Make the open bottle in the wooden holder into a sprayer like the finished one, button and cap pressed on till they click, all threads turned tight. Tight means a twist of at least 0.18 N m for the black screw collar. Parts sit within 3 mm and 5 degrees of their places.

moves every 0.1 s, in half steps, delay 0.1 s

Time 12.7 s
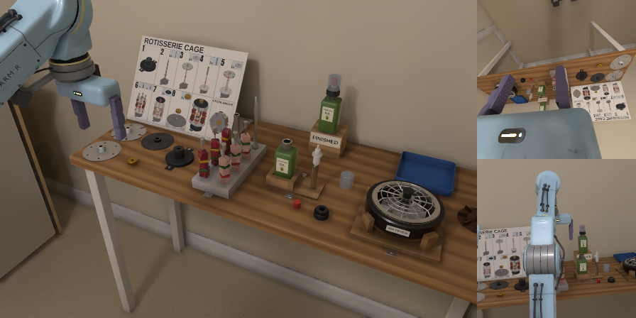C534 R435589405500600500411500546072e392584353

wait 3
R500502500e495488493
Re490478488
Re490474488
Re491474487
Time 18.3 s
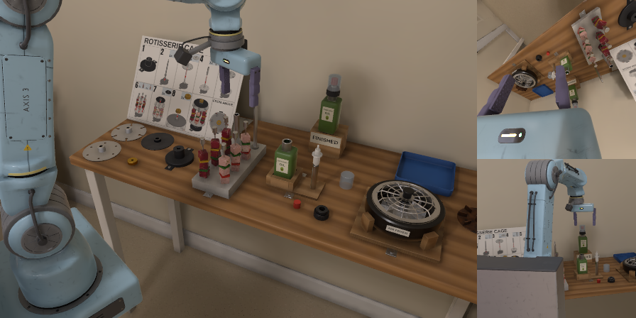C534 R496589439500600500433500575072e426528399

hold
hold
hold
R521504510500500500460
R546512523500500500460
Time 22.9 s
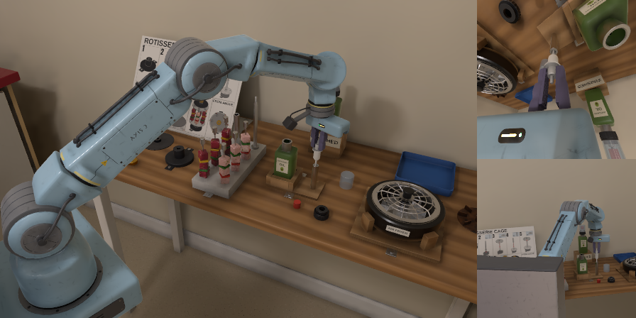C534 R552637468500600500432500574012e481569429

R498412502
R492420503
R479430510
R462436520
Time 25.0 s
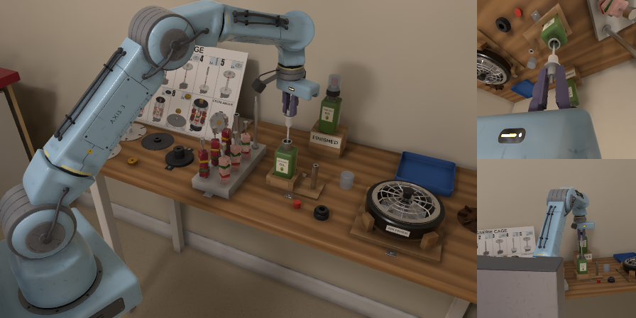C534 R534626478500600500433500574012e468558432

R500560500
R500548500
R500542500
R500530500
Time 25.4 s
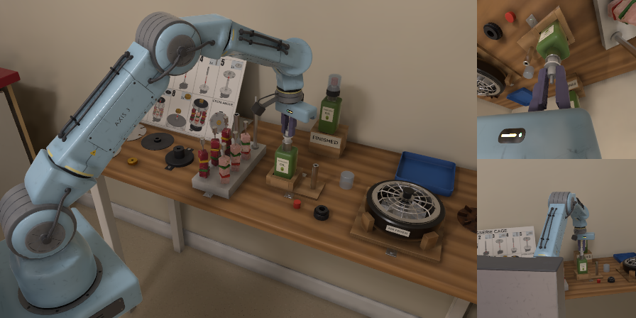C534 R534638478500600500433500574012e470560433

R500516500
hold
hold
R500504500500498500511
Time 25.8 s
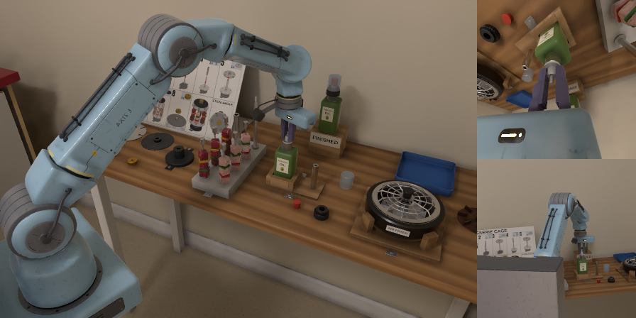C534 R534640478500600500433500574012e471561433

hold
hold
hold
R500494500500500500526
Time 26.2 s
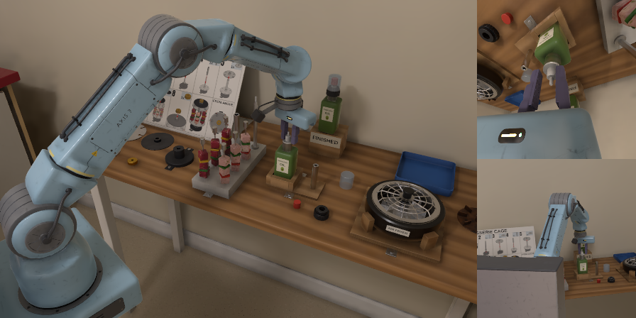C534 R534641478500600500432500573023e471561433

R498470502
R496446502
R499442494
R508456483
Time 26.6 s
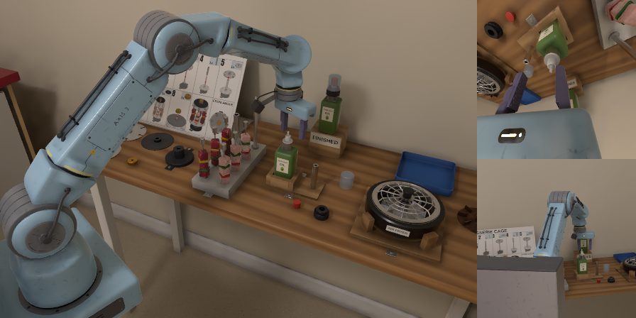C534 R533631478500600500432500573049e469558432

R521490456
R529524431500498500500
R535548419500484500500
R534558421500466500500
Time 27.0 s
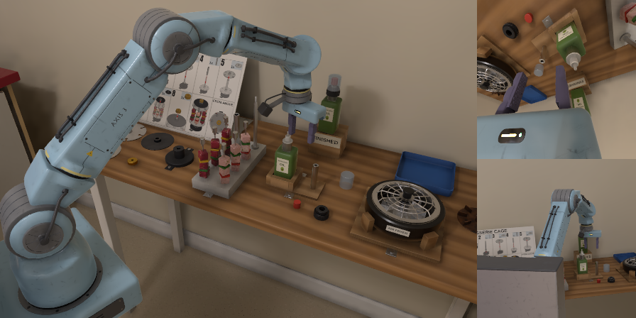C534 R539634464500600500428500570049e472557425

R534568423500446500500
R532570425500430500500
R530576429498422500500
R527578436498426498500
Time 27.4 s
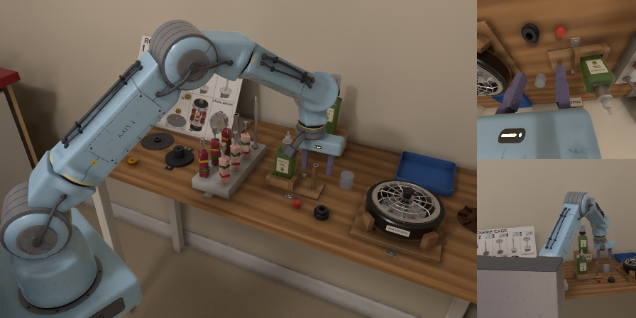C534 R546650448500600500404500527049e481562415

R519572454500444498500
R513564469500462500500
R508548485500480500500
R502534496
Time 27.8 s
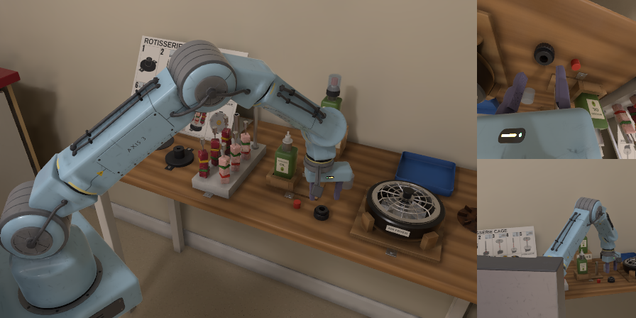C534 R549664440500600500400500495049e488568410

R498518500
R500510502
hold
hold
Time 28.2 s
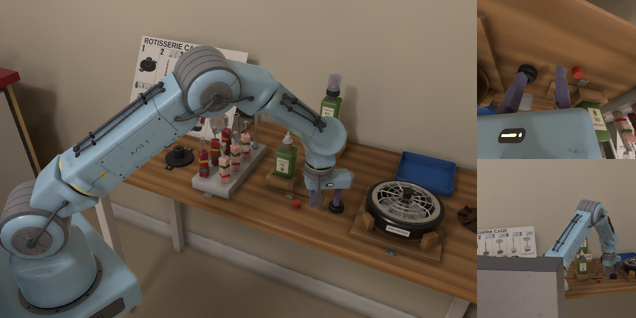C534 R549667440500600500400500495049e488569410

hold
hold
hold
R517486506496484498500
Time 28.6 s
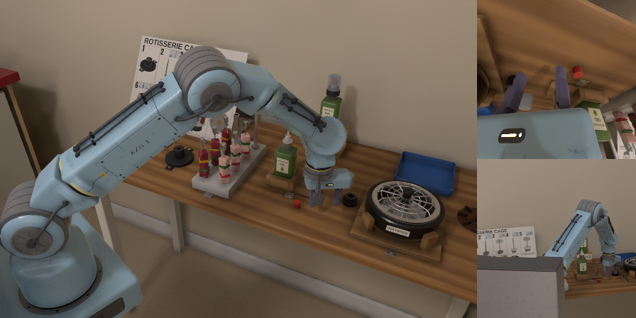C534 R549667440500600500400500495049e488569410

R541476514493464493500
R562480525489440491500
R574488528485424490500
R577498530481424490500
